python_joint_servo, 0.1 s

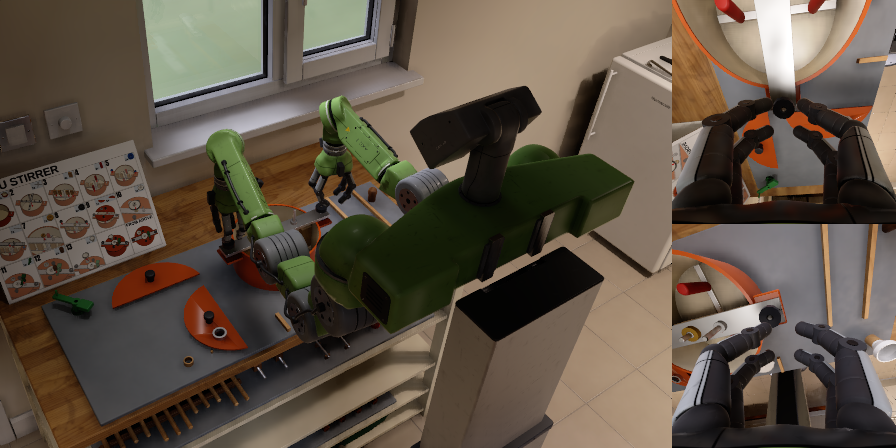R joints -5 28 68 9 131 133 -122, 626 -155 190, -1 0 -100, -22 -98 1, 25, tips 18 -21 146, 18 20 145, -18 20 146, -18 -20 146. L joints -6 37 38 37 121 147 119, 649 137 183, 0 0 -100, -99 13 0, 26, tips 19 21 146, 18 -20 146, -18 -20 146, -18 19 146. Torso joints 733. Base. Camera -540 739 1367, 59 -47 -65, -57 -82 7
right.servo_j([-0.080, 0.482, 1.183, 0.163, 2.282, 2.324, -2.126])
right.gripper.move(0.025)
right.move_thumb(0.018, -0.021, 0.146)
right.move_index(0.018, 0.020, 0.145)
right.move_middle(-0.018, 0.020, 0.146)
right.move_ring(-0.018, -0.020, 0.146)
left.servo_j([-0.108, 0.637, 0.668, 0.654, 2.105, 2.562, 2.084])
left.gripper.move(0.026)
left.move_thumb(0.019, 0.021, 0.146)
left.move_index(0.018, -0.020, 0.146)
left.move_middle(-0.018, -0.020, 0.146)
left.move_ring(-0.018, 0.019, 0.146)
torso.move(0.733)
base.move(0.000, 0.000, 0.000)

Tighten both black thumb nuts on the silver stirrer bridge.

right.servo_j([-0.092, 0.590, 1.074, 0.118, 2.349, 2.232, -2.348])
right.gripper.move(0.029)
right.move_thumb(0.018, -0.022, 0.147)
right.move_index(0.018, 0.023, 0.146)
right.move_middle(-0.018, 0.023, 0.146)
right.move_ring(-0.018, -0.023, 0.146)
left.servo_j([-0.103, 0.643, 0.651, 0.667, 2.102, 2.567, 2.137])
left.gripper.move(0.029)
left.move_thumb(0.019, 0.023, 0.147)
left.move_index(0.018, -0.023, 0.147)
left.move_middle(-0.018, -0.023, 0.147)
left.move_ring(-0.018, 0.022, 0.147)
